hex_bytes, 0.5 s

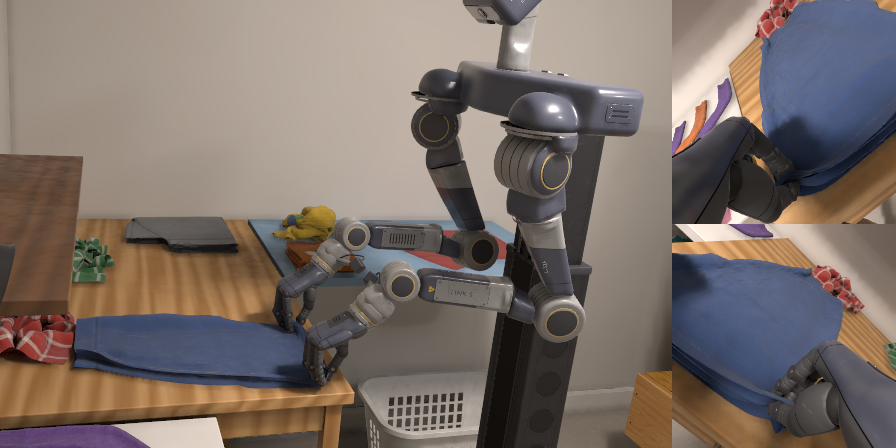R -37 655 1499, -7 100 -3, -91 -8 -42, 1, tips 17 37 125, 22 53 126, 4 53 126, -13 47 122, -28 49 110. L 27 656 1287, -8 100 -1, 99 8 15, 0, tips 16 -32 123, 21 -47 125, 7 -46 124, -12 -47 122, -27 -49 110. Base. Camera 1493, 2 27 96, 100 -9 0

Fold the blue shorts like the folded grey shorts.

7E287C68D800800800FFF8008008008008008008008008008008008008008008007FE78568C800800800FFF800800800800800800800800800800800800800800800800800800
